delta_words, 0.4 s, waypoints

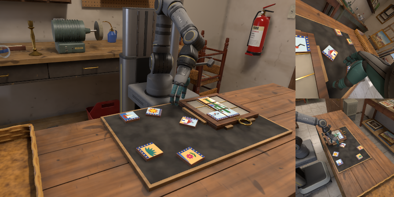R 128 307 693, -1 100 2, -50 1 -86, 61, tips 12 2 105, 18 76 105, 3 76 105. Base. Camera 372, 2 41 91, 100 -5 0

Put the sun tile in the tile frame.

R left 90 down 14 near 17 tipnear 1 ccw 20 tipright 1 open 1t500500500i500500500m500500500 B500500500
